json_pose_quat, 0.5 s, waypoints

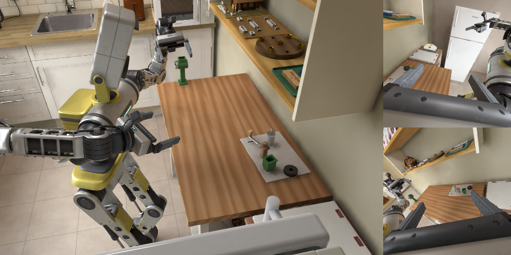R 323 -225 1292, 50 81 -30, 80 -56 -20, 110. L 236 287 1260, 46 -83 -31, -88 -47 -5, 110. Base. Camera 566 -908 1854, -18 77 -62, 98 21 -2
{"right": {"position": [0.323, -0.225, 1.292], "rotation": [0.344, -0.741, -0.316, -0.484], "gripper": 0.110}, "left": {"position": [0.236, 0.287, 1.260], "rotation": [0.284, 0.684, -0.431, 0.514], "gripper": 0.110}, "base": [0.000, 0.000, 0.000]}

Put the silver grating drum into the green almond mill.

{"left": {"position": [0.320, 0.313, 1.145], "rotation": [0.254, 0.817, -0.229, 0.465]}}
